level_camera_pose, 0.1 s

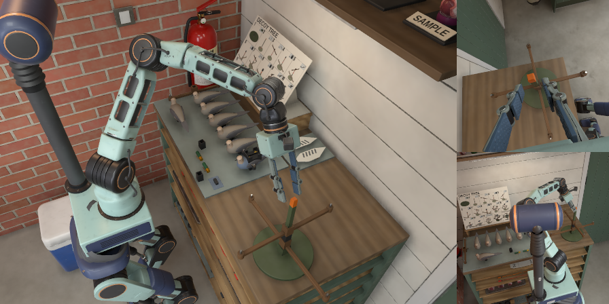R 167 794 623, 24 88 -41, -87 0 -50, 40. Base. Camera 1092, 0 72 70, 100 0 0
R542699406524588459413500450040 B500500500

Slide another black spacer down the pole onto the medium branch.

R542695410526589463418500443040
